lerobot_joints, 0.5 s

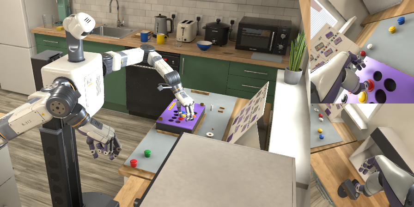R joints 98 96 -67 105 103 -83 -8, 415 -481 318, 1 0 -100, 94 35 0, 35, tips 15 22 124, 23 72 126, 6 72 125, -10 41 66, -21 39 60. L joints 83 69 -94 117 67 -40 23, 530 227 101, 11 -6 -99, -82 55 -13, 39, tips 12 -20 123, 24 -74 125, 6 -74 125, -10 -40 66, -21 -39 60. Torso joints 703. Camera 795 -1181 897, -26 85 -45, 95 30 2
{"right_j1.pos": 97.9, "right_j2.pos": 95.6, "right_j3.pos": -66.8, "right_j4.pos": 105.2, "right_j5.pos": 103.2, "right_j6.pos": -83.5, "right_j7.pos": -7.8, "right_grip.pos": 36, "right_thumb_x.pos": 15.2, "right_thumb_y.pos": 22.0, "right_thumb_z.pos": 124.0, "right_index_x.pos": 23.3, "right_index_y.pos": 71.8, "right_index_z.pos": 125.6, "right_middle_x.pos": 5.8, "right_middle_y.pos": 71.8, "right_middle_z.pos": 125.1, "right_ring_x.pos": -9.6, "right_ring_y.pos": 40.7, "right_ring_z.pos": 65.6, "right_little_x.pos": -21.4, "right_little_y.pos": 38.7, "right_little_z.pos": 59.6, "left_j1.pos": 83.3, "left_j2.pos": 68.7, "left_j3.pos": -93.9, "left_j4.pos": 116.7, "left_j5.pos": 66.7, "left_j6.pos": -40.0, "left_j7.pos": 23.2, "left_grip.pos": 41, "left_thumb_x.pos": 12.4, "left_thumb_y.pos": -19.5, "left_thumb_z.pos": 123.3, "left_index_x.pos": 24.3, "left_index_y.pos": -73.5, "left_index_z.pos": 125.1, "left_middle_x.pos": 6.2, "left_middle_y.pos": -73.8, "left_middle_z.pos": 125.1, "left_ring_x.pos": -9.7, "left_ring_y.pos": -40.4, "left_ring_z.pos": 65.8, "left_little_x.pos": -21.2, "left_little_y.pos": -39.2, "left_little_z.pos": 59.7, "t1.pos": 702.8}

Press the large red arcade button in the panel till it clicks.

{"right_j1.pos": 98.0, "right_j2.pos": 95.1, "right_j3.pos": -66.7, "right_j4.pos": 104.4, "right_j5.pos": 103.2, "right_j6.pos": -83.9, "right_j7.pos": -7.9, "right_grip.pos": 37, "right_thumb_x.pos": 15.8, "right_thumb_y.pos": 21.2, "right_thumb_z.pos": 124.8, "right_index_x.pos": 23.6, "right_index_y.pos": 72.6, "right_index_z.pos": 125.6, "right_middle_x.pos": 5.8, "right_middle_y.pos": 72.2, "right_middle_z.pos": 125.1, "right_ring_x.pos": -9.7, "right_ring_y.pos": 40.8, "right_ring_z.pos": 65.2, "right_little_x.pos": -21.3, "right_little_y.pos": 38.6, "right_little_z.pos": 59.7, "left_j1.pos": 84.6, "left_j2.pos": 61.9, "left_j3.pos": -94.6, "left_j4.pos": 114.7, "left_j5.pos": 59.6, "left_j6.pos": -44.5, "left_j7.pos": 36.2, "left_grip.pos": 48, "left_thumb_x.pos": 18.9, "left_thumb_y.pos": -16.2, "left_thumb_z.pos": 125.4, "left_index_x.pos": 23.3, "left_index_y.pos": -76.5, "left_index_z.pos": 125.1, "left_middle_x.pos": 6.2, "left_middle_y.pos": -76.8, "left_middle_z.pos": 125.1, "left_ring_x.pos": -9.8, "left_ring_y.pos": -40.3, "left_ring_z.pos": 65.6, "left_little_x.pos": -20.9, "left_little_y.pos": -39.2, "left_little_z.pos": 59.8, "t1.pos": 700.5}
